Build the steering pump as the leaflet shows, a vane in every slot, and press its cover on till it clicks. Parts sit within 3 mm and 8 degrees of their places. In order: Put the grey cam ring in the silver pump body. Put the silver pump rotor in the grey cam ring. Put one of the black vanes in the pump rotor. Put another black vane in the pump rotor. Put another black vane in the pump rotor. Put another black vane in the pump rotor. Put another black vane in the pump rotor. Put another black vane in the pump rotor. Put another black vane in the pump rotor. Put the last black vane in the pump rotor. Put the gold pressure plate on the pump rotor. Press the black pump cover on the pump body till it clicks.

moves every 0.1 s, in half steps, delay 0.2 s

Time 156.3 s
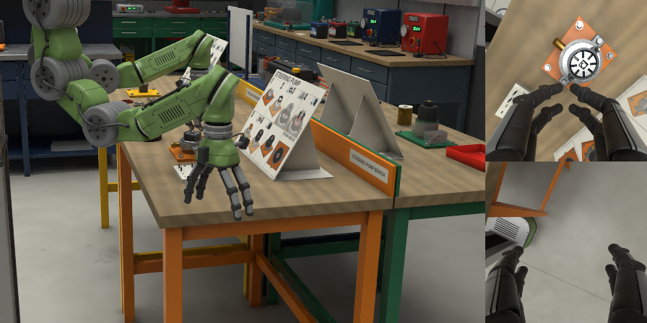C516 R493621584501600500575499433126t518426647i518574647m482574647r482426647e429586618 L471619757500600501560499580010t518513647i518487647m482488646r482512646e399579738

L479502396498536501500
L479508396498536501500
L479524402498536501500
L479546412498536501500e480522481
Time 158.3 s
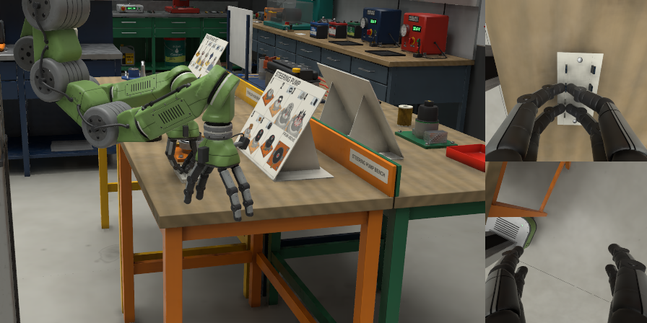C516 R493621584501600500575499433126t518426647i518574647m482574647r482426647e429586618 L462639714500600500595500530000t518507648i518491648m482492647r482506647e387589726

L501442510500470500500t500492496i500510495m500508496r500492495
L502440516500462500500i500510496r500492496
L505442524500460500500t500493497i500510496
L503448534500460500500
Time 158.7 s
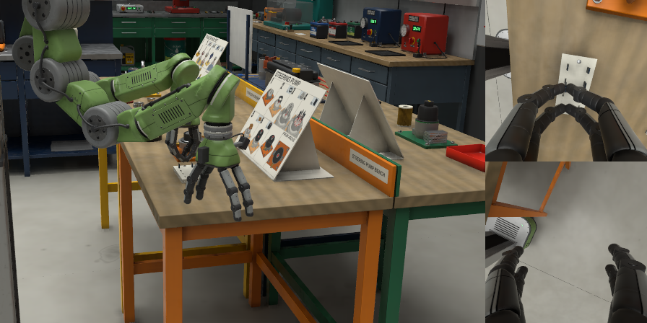C516 R493621584501600500575499433126t518426647i518574647m482574647r482426647e429586618 L463628716501600500588499547000t518506647i518492647m482493646r482505646e388585727

L502456545499460502500e511470509
L503466553499460502500
L502476560500462500500
L501486562500462500500
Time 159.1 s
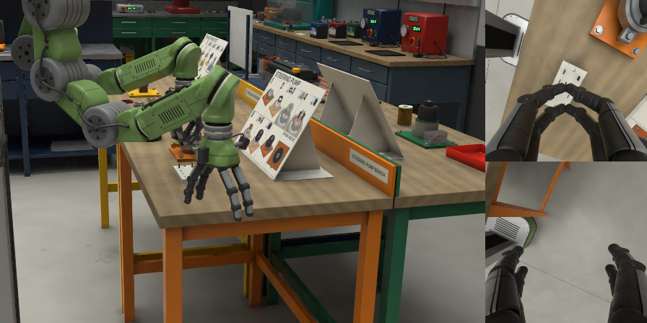C516 R493621584501600500575500433126t518426647i518574647m482574647r482426647e429586618 L464620723500600499573500568000t518506647i518492647m482493646r482505646e390581728

L500492566500460500500
L500496566500460500500
L500500566500462500500
L502498566502462499500
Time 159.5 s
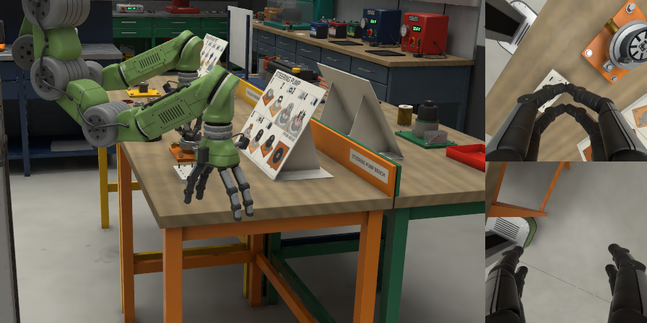C516 R493621584501600500575500433126t518426647i518574647m482574647r482426647e429586618 L465617737501600499549501587000t518506647i518492647m482493646r482505646e392579732

L501500568502460499500
L500500566500460500500
L498500567500460500500
L498500567502462499500
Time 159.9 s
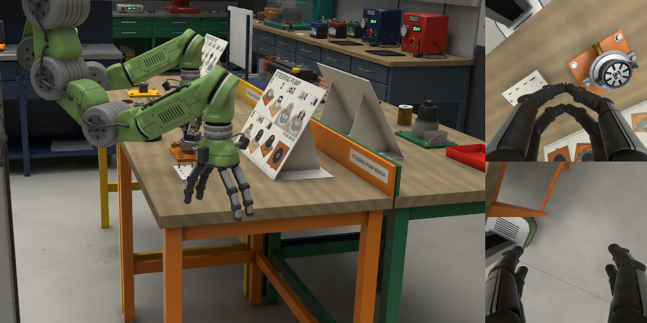C516 R493621584501600500575500433126t518426647i518574647m482574647r482426647e429586618 L466618751501600499522501598000t518506647i518492647m482493646r482505646e394580735

L496500568502462499500
L498502567500462500500
L498506567500460500500
L496512559500462500500
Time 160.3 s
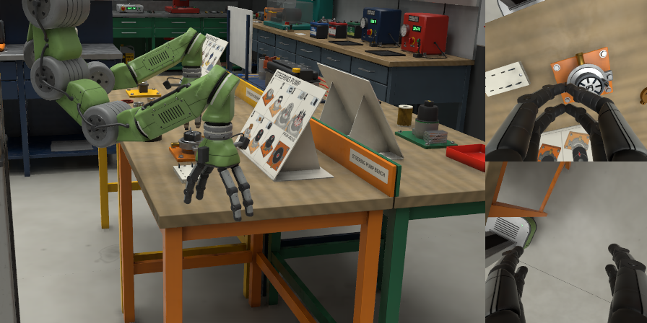C516 R493621584501600500575499433126t518426647i518574647m482574647r482426647e429586618 L466618765501600499495501600000t518506647i518492647m482493646r482505646e397581740

L497520547502468499500
L496520530502478499500
hold
hold
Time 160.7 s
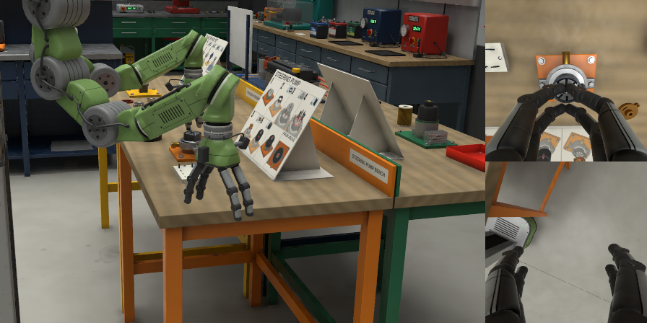C516 R493621584501600500575499433126t518426647i518574647m482574647r482426647e429586618 L466622775501600499472501596000t518506647i518492647m482493646r482505646e399583744

hold
hold
hold
L497502497
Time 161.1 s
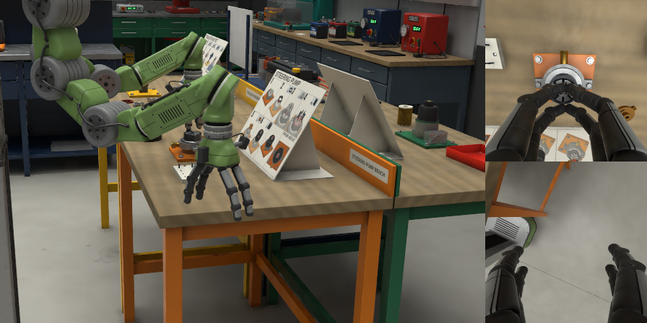C516 R493621584501600500575499433126t518426647i518574647m482574647r482426647e429586618 L466622775501600500471501596000t518506647i518492647m482493646r482505646e399583744

L495504491502498499500
L493506491
L495506495e497498497
L498508501e500496500
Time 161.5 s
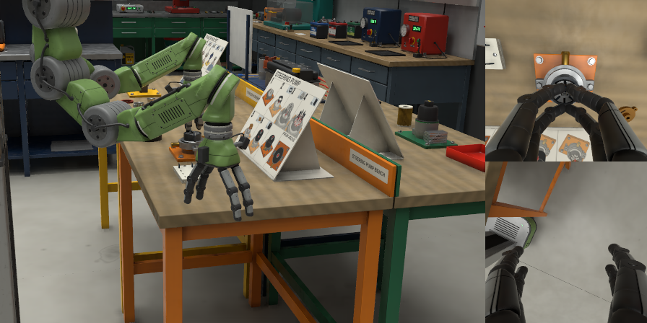C516 R493621584501600500575499433126t518426647i518574647m482574647r482426647e429586618 L465623773501600501471500596000t518506647i518492647m482493646r482505646e398584743

L499510502e500500500
L498510501
L498502501
hold
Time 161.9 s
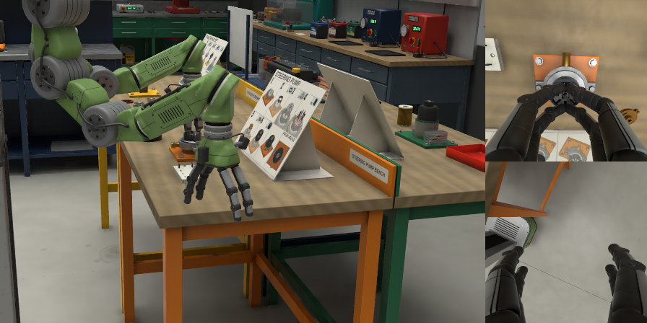C516 R493621584501600500575499433126t518426647i518574647m482574647r482426647e429586618 L465624773501600501471500596000t518506647i518492647m482493646r482505646e397584743

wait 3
Lt500497499i500505498m500504499r500496499
Lt500501500i500501500m500501500r500499500
Li500499500m500499500r500501500
Lt500501500i500498500m500498500r500502500
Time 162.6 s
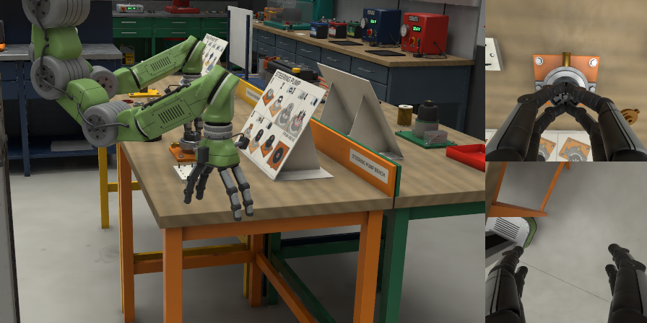C516 R493621584501600500575499433126t518426647i518574647m482574647r482426647e429586618 L465625773501600501471500596000t518507647i518492647m482493646r482506647e397584743

Lt500502500i500497500m500498500
Lt500503500i500497500m500497500r500503500
Lt500504500i500495500r500504500
Li500497500
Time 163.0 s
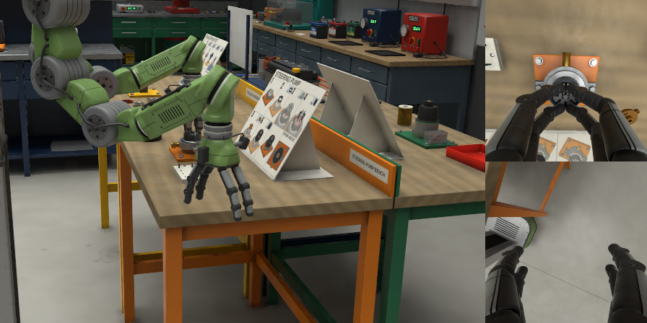C516 R493621584501600500575499433126t518426647i518574647m482574647r482426647e429586618 L465625773501600501471500596004t518509647i518489647m482491646r482508647e397584743

hold
hold
L499490496500504500500
L501472487500512500500
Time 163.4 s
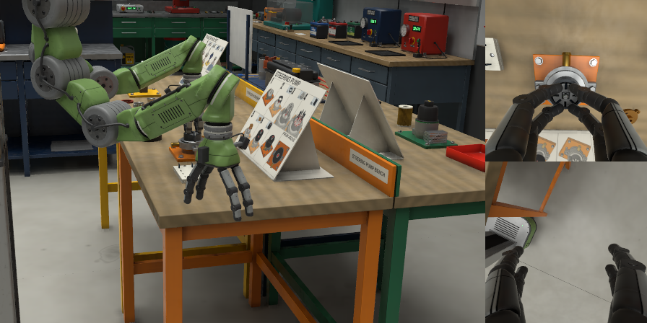C516 R493621584501600500575499433126t518426647i518574647m482574647r482426647e429586618 L465625773501600501471500596010t518512647i518487647m482489646r482511647e397584743

L503466472500524500500m500499500
L506474455500534500500
L508486442500538500500i500501500r500501500
L509490437498540501500m500499500
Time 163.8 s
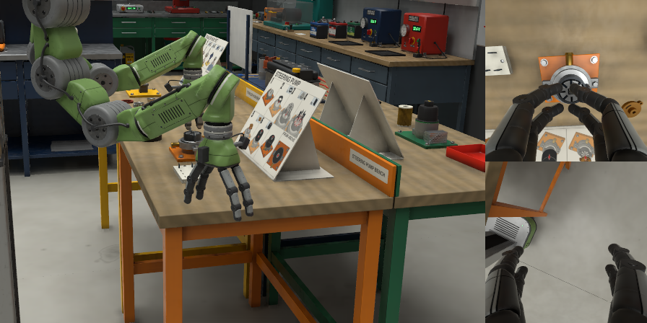C516 R493621584501600500575499433126t518426647i518574647m482574647r482426647e429586618 L466619768501600501485499599010t518512647i518487647m482489646r482511647e397581741

L509494437498540501500
L508498440498540501500
L508498440500540500500
L508498440500542500500
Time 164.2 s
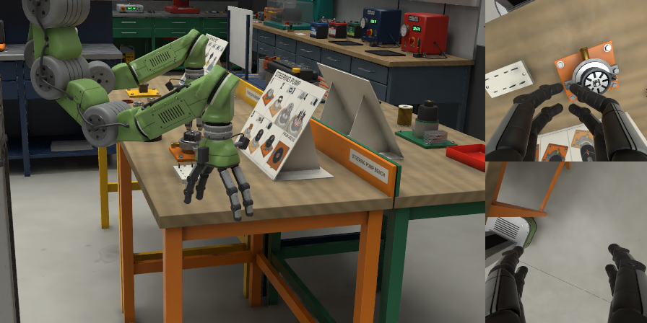C516 R493621584501600500575499433126t518426647i518574647m482574647r482426647e429586618 L468618756501600500510500599009t518512647i518488647m482488647r482512647e397580738

Re502502499 L505498438500542500500e499484482
Re502504499 L505498438498540501500e499484484
Re502504499 L505498438498540501500e501490483
L506502440500540500500e504498484
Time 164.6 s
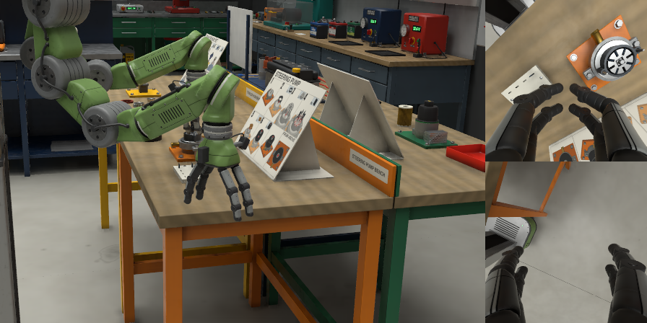C516 R493621584501600500575499433126t518426647i518574647m482574647r482426647e429586618 L470618742500600500542500591009t518512647i518488647m482488647r482512647e396577733

L506504440499540498500e504500484
L505510443498540499500e504502484
L503518445498540501500
L502526449500540500500
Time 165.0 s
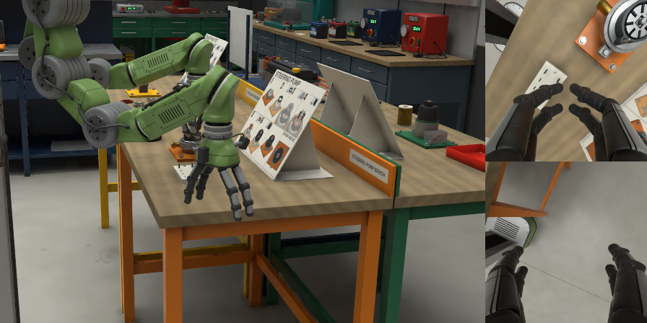C516 R493621584501600500575499433126t518426647i518574647m482574647r482426647e429587618 L472619729500600500566500575009t518512647i518488647m482488647r482512647e397577729

L500538456500540500500
L499544467499542498500
L495550476499542498500
L494554485499540498500
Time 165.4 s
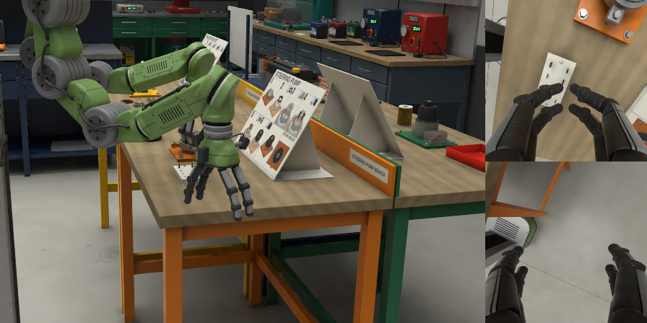C516 R493621584501600500575499433126t518426647i518574647m482574647r482426647e429587618 L473627720500600500585500552009t518512647i518488647m482488647r482512647e397580727

L493554491500534500500
L495550495500522500500
L496536499499512498500
L498518501
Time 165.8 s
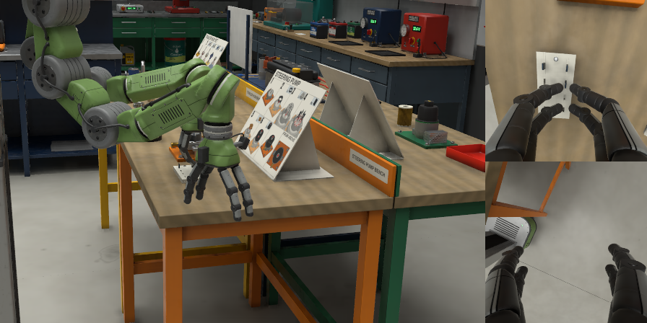C516 R493621584501600500575499433126t518426647i518574647m482574647r482426647e429587618 L472638717499600501595500531009t518512647i518488647m482488647r482512647e396583726

hold
hold
hold
Lt500494500i500506500m500505500r500495500
hold
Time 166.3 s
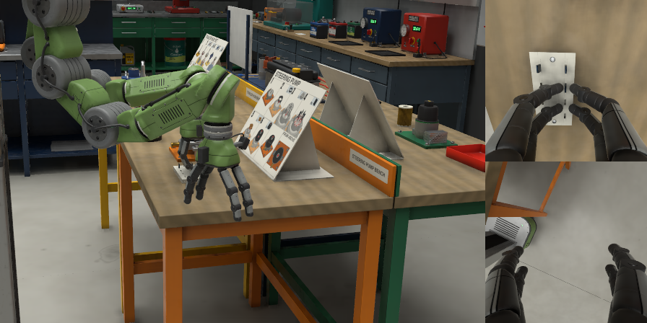C516 R493621584501600500575499433126t518426647i518574647m482574647r482426647e429587618 L472640717500600500596500529009t518512647i518488647m482488647r482512647e395585726

Lt500494499i500506499m500505500r500495500
Lt500498499i500501499m500505500r500495500
L499488502500496500500t500496498i500506497m500503498r500496498
L499466502498490501500t500493497i500510496m500507496r500492496
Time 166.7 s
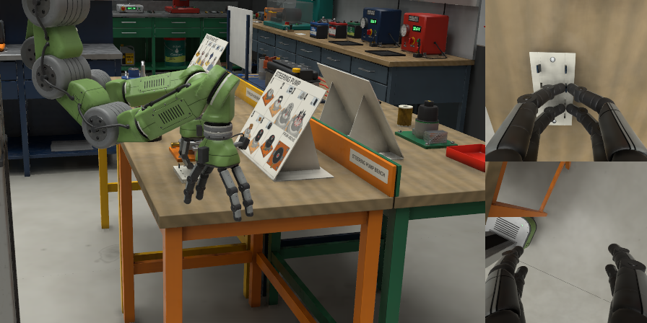C516 R493621584501600500575499433126t518426647i518574647m482574647r482426647e429587618 L472640717500600500596500529000t518507647i518491647m482493647r482507647e395585726

L499448504498482501500
L501442510500472500500m500507497
L502442516500464500500
L502444522500460500500
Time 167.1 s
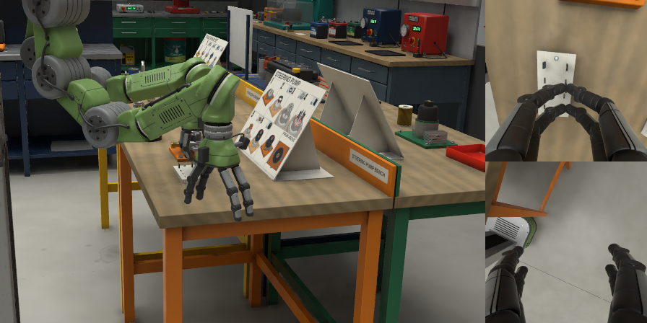C516 R493621584501600500575499433126t518426647i518574647m482574647r482426647e429586618 L472631718500600500591500540000t518506647i518492647m482494646r482506646e396582726

L503448532500460500500
L502456543501462502500
L500464552499462502500
L500474558498460501500
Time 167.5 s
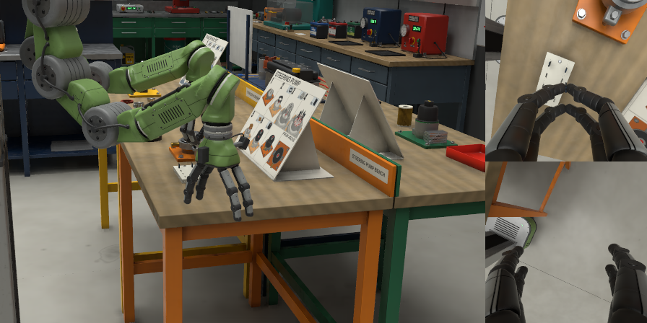C516 R493621584501600500575500433126t518426647i518574647m482574647r482426647e429587618 L473621724501600500577500564000t518506647i518492647m482494646r482506646e398578728

L501484562500460500500
L500492565502462499500
L500498565500462500500
L500498565500460500500
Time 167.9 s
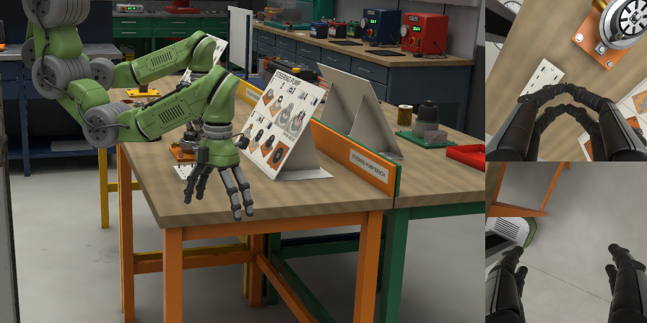C516 R493621584501600500575499433126t518426647i518574647m482574647r482426647e429587618 L474617736500600500556500583000t518506647i518492647m482494646r482506646e400577732

L498498567500460500500
L498500567500462500500
L498500567500462500500
L496500566502462499500
